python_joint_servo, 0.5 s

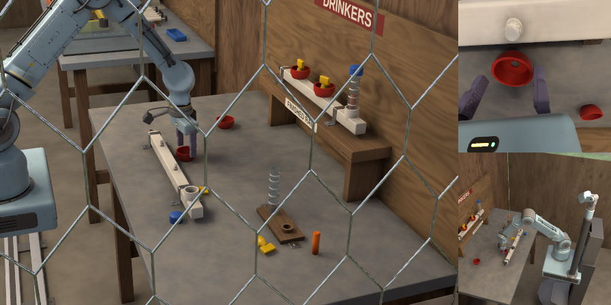R joints -27 44 -21 106 15 40 -29, 554 111 40, 1 0 -100, -16 99 0, 72. Torso joints 497. Base. Camera 151 -1421 787, 30 84 -44, 94 -33 1
arm.servo_j([-0.478, 0.761, -0.363, 1.848, 0.258, 0.702, -0.500])
arm.gripper.move(0.072)
torso.move(0.497)
base.move(0.000, 0.000, 0.000)

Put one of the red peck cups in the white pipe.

arm.servo_j([-0.459, 0.786, -0.345, 1.851, 0.280, 0.665, -0.507])
